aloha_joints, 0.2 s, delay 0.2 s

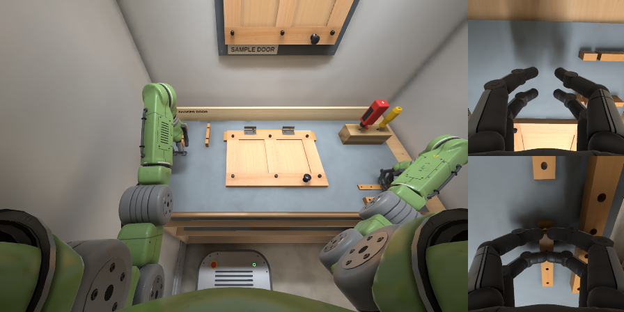R joints 54 20 49 32 135 126 -99, 397 -629 23, 0 0 -100, -100 0 0, 3, tips 18 -10 131, 18 9 131, -18 6 130, -18 -6 129. L joints 3 -5 84 33 121 147 -62, 535 218 103, 0 0 -100, 100 0 0, 22, tips 19 19 146, 18 -19 147, -18 -20 147, -18 20 146. Torso joints 700. Base. Head 0 56. Camera 104 -2 684, 56 0 -83, 0 -100 0
[0.048, -0.090, 1.472, 0.580, 2.108, 2.565, -1.087, 0.18, 0.019, 0.019, 0.146, 0.018, -0.019, 0.147, -0.018, -0.020, 0.147, -0.018, 0.020, 0.146, 0.941, 0.348, 0.858, 0.561, 2.362, 2.208, -1.719, 0.02, 0.018, -0.010, 0.131, 0.018, 0.009, 0.131, -0.018, 0.006, 0.130, -0.018, -0.006, 0.129, 0.700, 0.000, 0.000, 0.000, -0.002, 0.978]

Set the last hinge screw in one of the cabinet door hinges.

[0.049, -0.090, 1.446, 0.605, 2.109, 2.565, -1.088, 0.18, 0.019, 0.019, 0.147, 0.018, -0.019, 0.147, -0.018, -0.020, 0.147, -0.018, 0.020, 0.146, 0.919, 0.308, 0.944, 0.549, 2.327, 2.263, -1.759, 0.00, 0.018, -0.007, 0.128, 0.018, 0.003, 0.128, -0.018, 0.002, 0.127, -0.018, -0.003, 0.127, 0.704, 0.000, 0.000, 0.000, -0.002, 0.977]
